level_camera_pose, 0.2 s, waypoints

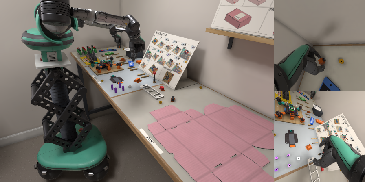R -15 308 988, 1 100 0, 22 -1 98, 32, tips 15 14 124, 15 79 126, 6 43 74, -10 40 66, -22 39 60. L -191 469 1897, 1 100 -1, -37 -1 -93, 17, tips 15 -25 124, 15 -69 126, 6 -44 75, -10 -40 66, -21 -39 60. Base. Camera 494, 0 47 88, 100 1 0
R496577497501600500522499598032t500500500i500500500m500500500r500500500l500500500 L452617724501600499463499407017t500500500i500500500m500500500r500500500l500500500 B500500500

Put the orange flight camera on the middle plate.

Rl501500500 L452618724501600499463499407017i500500499
